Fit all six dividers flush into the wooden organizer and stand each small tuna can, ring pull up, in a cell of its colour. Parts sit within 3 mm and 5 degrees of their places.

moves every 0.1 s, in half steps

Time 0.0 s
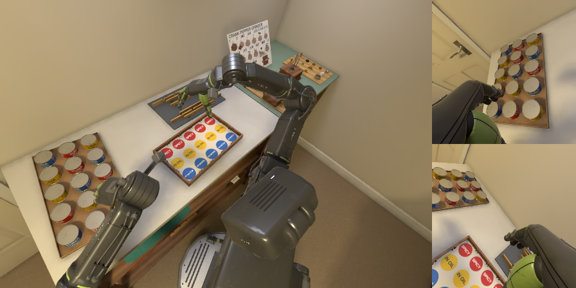C553 R494633385499600500407499538096t515488623i521606624m504606625r487607622l472604602e586614390 L448655308500600500593500462096t515512623i521394624m504394625r487393622l472396602e442640236

R501498497 L501498497
R501494497 L501494497
R501484497e500486500 L501484497e500486500
R502468496e501470502 L501470497e500470500
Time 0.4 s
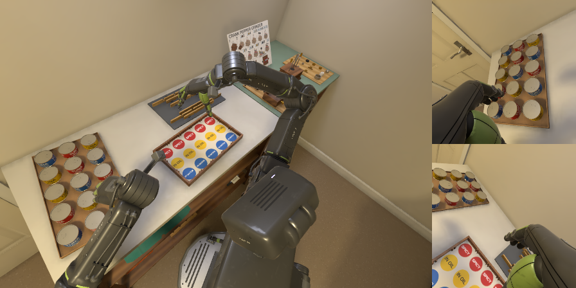C553 R494631386499600500407500538096t515488623i521606624m504606625r487607622l472604602e586613390 L448653308500600500592500462096t515512623i521394624m504394625r487393622l472396602e442639236

R502454496e501458502 L501456497e500458500
R501446497e499452498 L501448497e501452502
R501444497e498452497 L501444497e502450503
R501450497e499456498 L502450496e501454502
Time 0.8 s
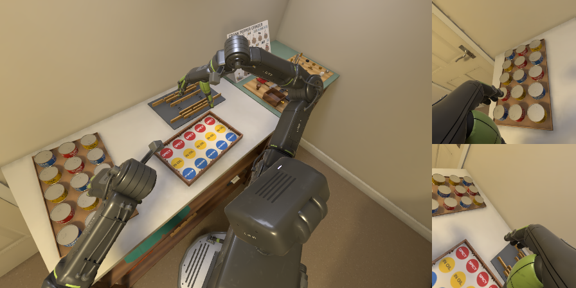C553 R494620386499600500407499538096t515488623i521606624m504606625r487607622l472604602e586603389 L448642308500600500593500462096t515512623i521394624m504394625r487393622l472396602e442629236

R501456497e500460500 L502456496e500458500
R501458497e500460500 L501458497e500460500
R502458496e501460502 L501458497e500460500
R502456496e501460502 L501458497e500458500
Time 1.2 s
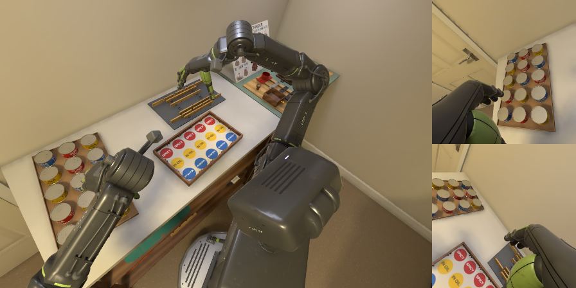C553 R494611386499600500407500538096t515488623i521606624m504606625r487607622l472604602e586594389 L448633308500600500592500462096t515512623i521394624m504394625r487393622l472396602e442620236

R502456496e500458500 L502456496e500458500
R501456497e500460500 L502458496e500460500
R500458496e500460500 L502458496e501460502
R501464495e499464503 L501464497e500464500
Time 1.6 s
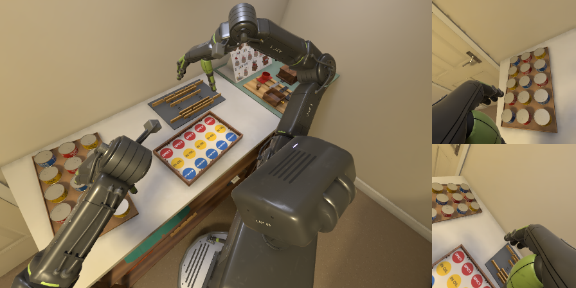C553 R494602385499600500407499538096t515488623i521606624m504606625r487607622l472604602e586585389 L448624308500600500593500462096t515512623i521394624m504394625r487393622l472396602e442611236

R502474496e503470505 L501474497e497470499
L501488497
hold
R502498496
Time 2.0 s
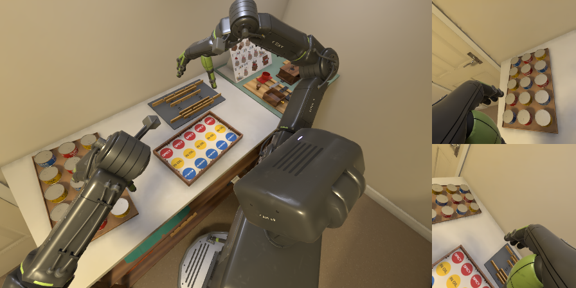C553 R494601386499600500407500538096t515488623i521606624m504606625r487607622l472604602e587581390 L448623308500600500593500462096t515512623i521394624m504394625r487393622l472396602e442608236

hold
L502496496
hold
B497497504
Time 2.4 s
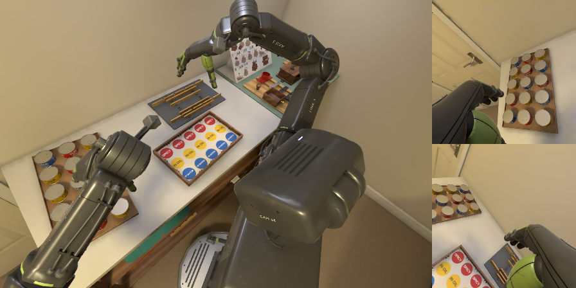C553 R494600385499600500407499538096t515488623i521606624m504606625r487607622l472604602e586581390 L448622308500600500593500462096t515512623i521394624m504394625r487393622l472396602e442608236

B492490512
B486483521
B480476529
B475470537
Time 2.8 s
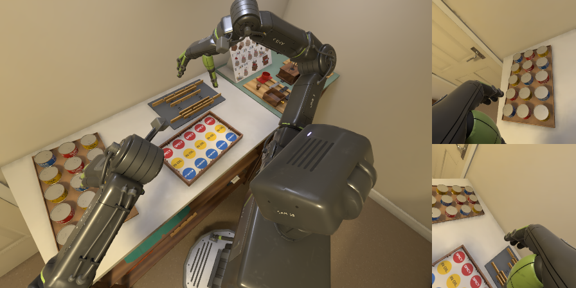C553 R495600386500600500405500531096t515488623i521606624m504606625r487607622l472604602e588581396 L455622305500600501595500469096t515512623i521394624m504394625r487393622l472396602e452607234

B471464544
B467459550
B463453556
B461449561
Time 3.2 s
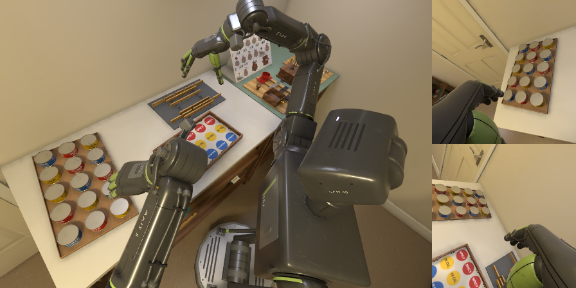C553 R499600388499600500401500516096t515488623i521606624m504606625r487607622l472604602e588581412 L471622302500600501599500484096t515512623i521394624m504394625r487393622l472396602e478608231

B460447563
B457445566
B457444567
B457444567
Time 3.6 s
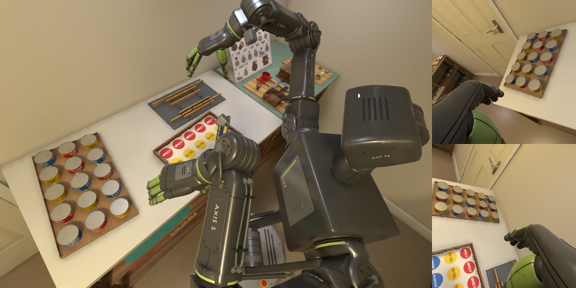C553 R503600393499600500400499496096t515488623i521606624m504606625r487607622l472604602e586581432 L493622303500600500600500503096t515512623i521394624m504394625r487393622l472396602e512608234

B457445567
B459448563
B461450560
B464453556
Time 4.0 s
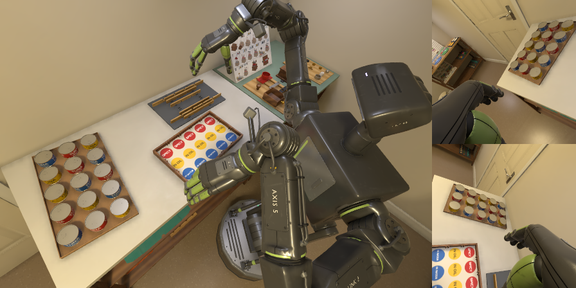C553 R506600398500600499402499478096t515488623i521606624m504606625r487607622l472604602e579581452 L513622308500600500598500522096t515512623i521394624m504394625r487393622l472396602e545608243

B467458551
B471464544
B475470537
B481476529
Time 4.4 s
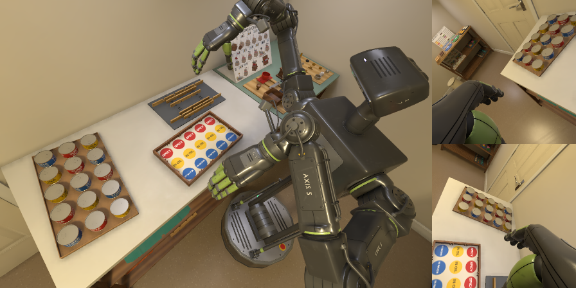C553 R507600401500600499406499466096t515488623i521606624m504606625r487607622l472604602e573581465 L525622313500600500594500534096t515512623i521394624m504394625r487393622l472396602e568608253

B486483521
B492490513
hold
hold
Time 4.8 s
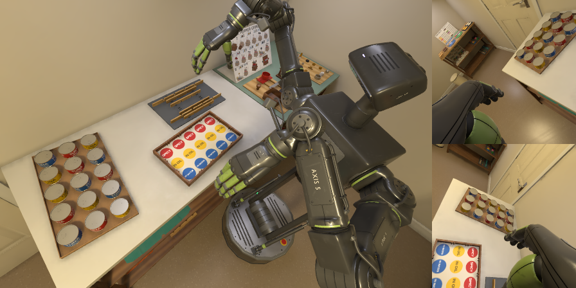C553 R507600402500600499407499463096t515488623i521606624m504606625r487607622l472604602e570580468 L528622314500600500593500537096t515512623i521394624m504394625r487393622l472396602e574608257

hold
hold
hold
hold
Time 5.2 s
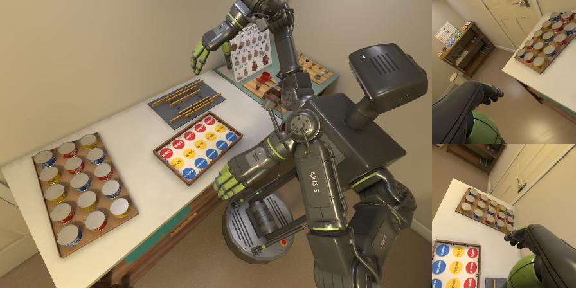C553 R507600401500600499407499463096t515488623i521606624m504606625r487607622l472604602e570581469 L527622313500600500593500537096t515512623i521394624m504394625r487393622l472396602e574608257

R504498500 L504498500
Ri501500500r500487501l500497502
Ri502500500m501500500r500460494l502476507
Rm502500500r502439468l506444494
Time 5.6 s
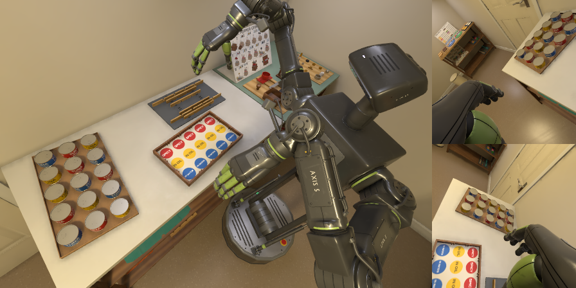C553 R507600401500600499407500463096t515488623i522605624m504606625r487579620l473590608e570581468 L528622313500600500593500537096t515512623i521394624m504394625r487393622l472396602e574608257

Ri502500500m502500500r503449451l507439465
Rr502475452l504461454
Rr501495473l502490464
Rl500500488
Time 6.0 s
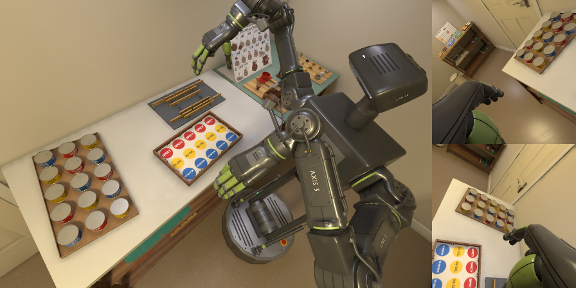C553 R507600401500600499407499463096t515488623i524605624m506606625r490540567l478538563e570581469 L528622313500600500593500537096t515512623i521394624m504394625r487393622l472396602e574608257

Rl501500498
Rl501500498
R501498502498502501500l500501497
R499498505496508500500l500501497
R499496510491512501500
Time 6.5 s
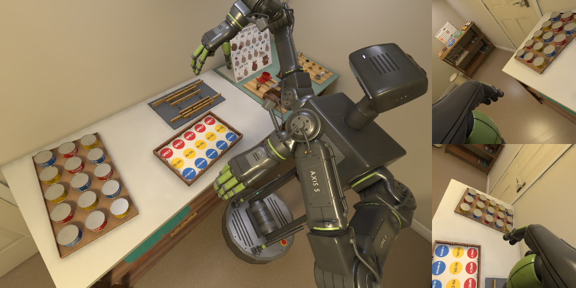C553 R506600402500600498406499465096t515488623i524605624m506606625r490540566l478539560e570581469 L528622313500600500593500537096t515512623i521394624m504394625r487393622l472396602e574608257

R496496514487516501500
R493498516484518500500
R490498515481522499500
R489498513477526500500
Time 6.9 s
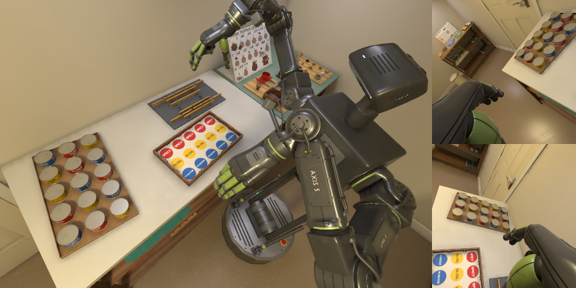C553 R504600405499599486402496478096t515488623i524605624m506606625r490540566l478539560e571586472 L528622313500600500593500537096t515512623i521394624m504394625r487393622l472396602e574608257

R490498510471528498500
R489498504466528497500
R490498494462526494500
R492496479456524488500
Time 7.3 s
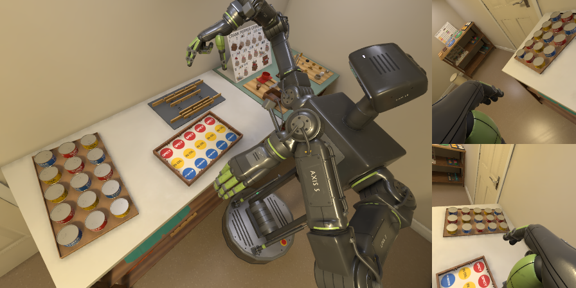C553 R501600405496593462400496499096t515488623i524605624m506606625r490540566l478539560e570593476 L528622313500600500593500537096t515512623i521394624m504394625r487393622l472396602e574608257

R495492464450522485500
R500486449444520479500
R507480436438518473500e494508501
R511472427432518466500e495502499
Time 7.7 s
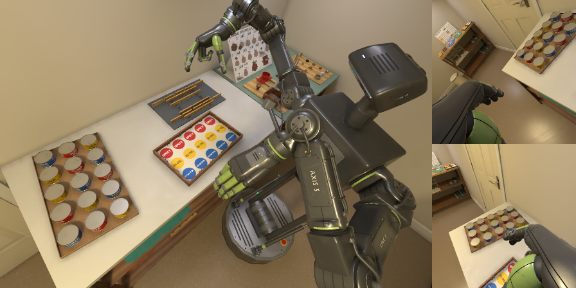C553 R501597393501570428402514513096t515488623i524605624m506606625r490540566l478539560e569596476 L527622313500600500593500537096t515512623i521394624m504394625r487393622l472396602e574608257

R514466425428516459500e492502498
R514458425424516452500e488500495
R513452430421516444500e485500495
R506448439421516435500e485500495
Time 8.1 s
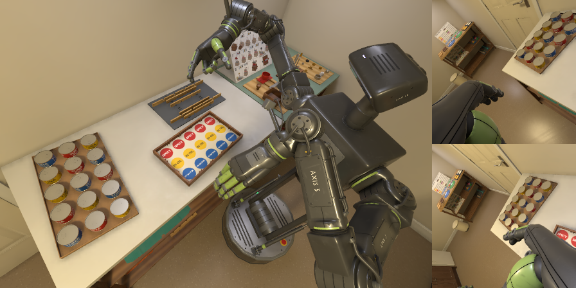C553 R503587377506520402415553505096t515488623i524605624m506606625r490540566l478539560e567595475 L528622313500600500593500537096t515512623i521394624m504394625r487393622l472396602e574608257

R500446449420518426500e484500493
R494448457419518420500
R486450469418516414500
R476458479419516408500
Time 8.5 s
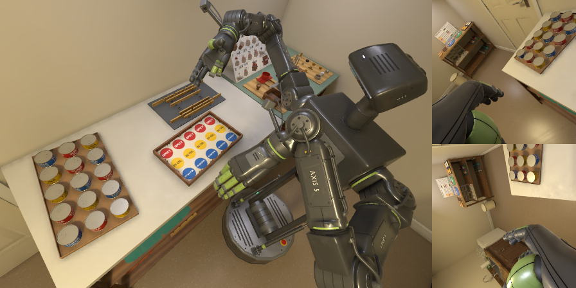C553 R500574368487461409457585470096t515488623i524605624m506606625r490540566l478539560e564595474 L528622313500600500593500537096t515512623i521394624m504394625r487393622l472396602e574608257

R466466489423516406500e483504494
R460478498423514403500
R455490505420512401500
R450500510420514401500
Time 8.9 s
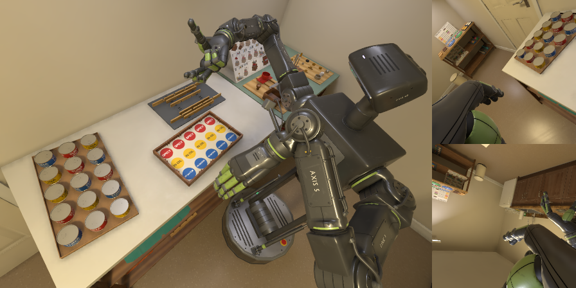C553 R489569369441442444510564424096t515488623i524605624m506606625r490540566l478539560e561595472 L528622313500600500593500537096t515512623i521394624m504394625r487393622l472396602e574608257

R449508516421514403500
R449516520416516403500
R452524525416520407500e484502493
R457532529418524414500e488494491
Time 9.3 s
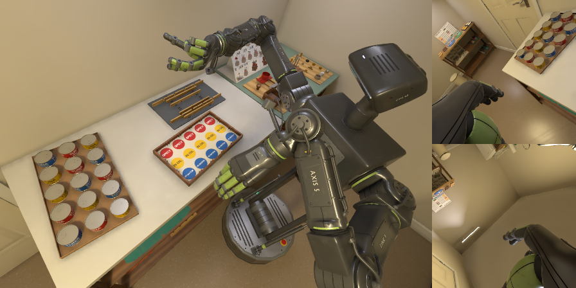C553 R476574375405477481521495402096t515488623i524605624m506606625r490540566l478539560e557595471 L528622313500600500593500537096t515512623i521394624m504394625r487393622l472396602e574608257

R461540532419528420500e488494491
R465556536421530423500e485500490
R468574541422536425500e488498491
R471594549425542423500e488498491
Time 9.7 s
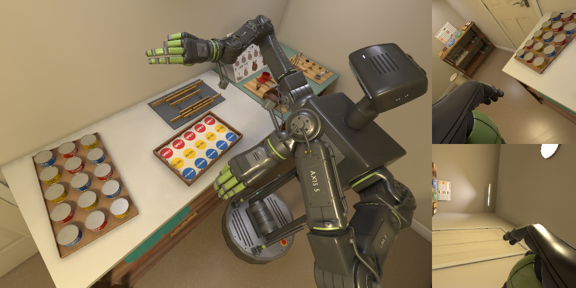C553 R467589384405530502479438424096t515488623i524605624m506606625r490540566l478539560e555594469 L528622313500600500593500537096t515512623i521394624m504394625r487393622l472396602e574608257

R479614551432546426500e488498491
R488626555437550428500e489498493
R501630557443554434500e489500493
R513624559451558438500e489500493
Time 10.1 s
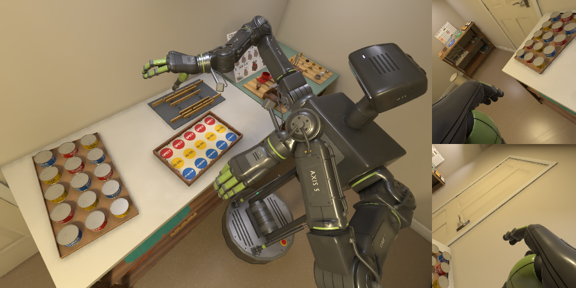C553 R465617397435576505425438475096t515488623i524605624m506606625r490540566l478539560e552595468 L528622313500600500593500537096t515512623i521394624m504394625r487393622l472396602e574608257

R524618558458560443500e489500493
R534608554467558450500e491498492
R541594550475556457500
R545580546481554463500
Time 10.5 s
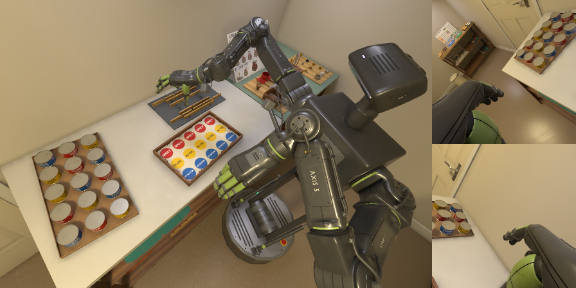C553 R473642409470595502408470525096t515488623i524605624m506606625r490540566l478539560e551596467 L528622313500600500593500537096t515512623i521394624m504394625r487393622l472396602e574608257

R545570541485550467500
R544558537490544471500
R542546533493540476500
R538536526496534481500
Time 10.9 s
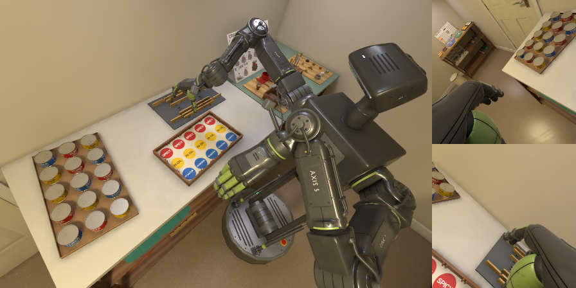C553 R483656417491600500418492557096t515488623i524605624m506606625r490540566l478539560e549597467 L528622313500600500593500537096t515512623i521394624m504394625r487393622l472396602e574608257

R533528520498526485500
R527518515500520488500
R519510510500514493500
R512504505500508496500
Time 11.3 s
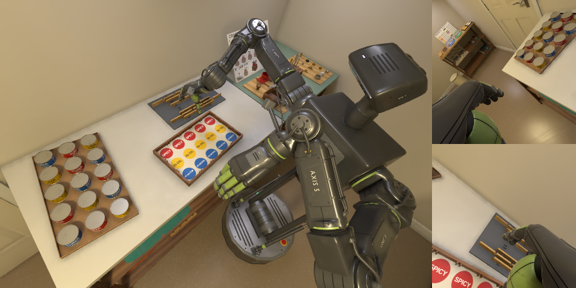C553 R489660421499600500428499570096t515488623i524605624m506606625r490540566l478539560e549597466 L528622313500600500593500537096t515512623i521394624m504394625r487393622l472396602e574608257

R505500501501502497500
hold
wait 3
R503496498
R505494497
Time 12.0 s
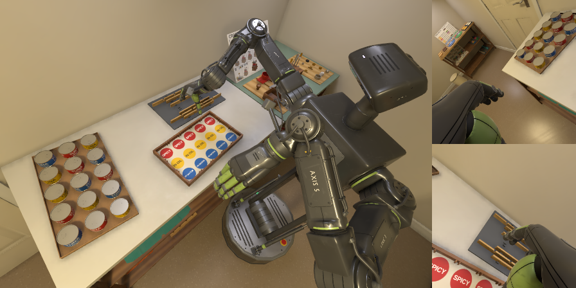C553 R489661421500600500429500570096t515488623i524605624m506606625r490540566l478539560e549597466 L528622313500600500593500537096t515512623i521394624m504394625r487393622l472396602e574608257

hold
hold
hold
R493512508t500511501i500485501m500488500
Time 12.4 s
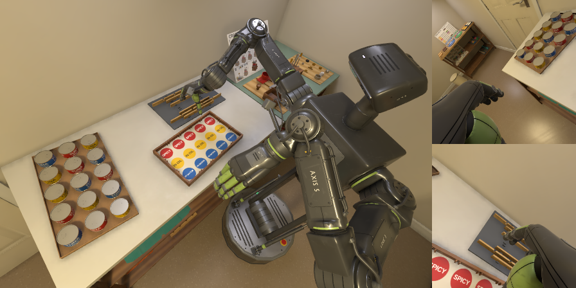C553 R489661421500600500429500570096t515488623i524605624m506606625r490540566l478539560e549597466 L528622313500600500593500537096t515512623i521394624m504394625r487393622l472396602e574608257

R483528519
R472546532t500513501i500487500m500488500
R463556540498502501500t500512500i500490500m500488500
R457566546t500513500i500488500m500488500
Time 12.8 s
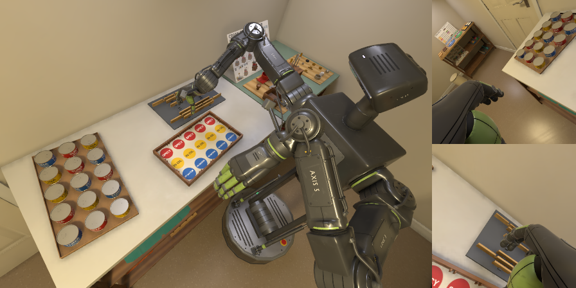C553 R482672428501600499430501571068t515505624i524586626m506589625r490540566l478539560e548601467 L528622313500600500593500537096t515512623i521394624m504394625r487393622l472396602e574608257

R453574550500502500500t500512500i500488500m500488500
R451578551t500511500i500488500m500488500 L503498498
R454576548499502503500t500511500i500489500m500488500
R462572538499502503500t500510500i500495500m500489500
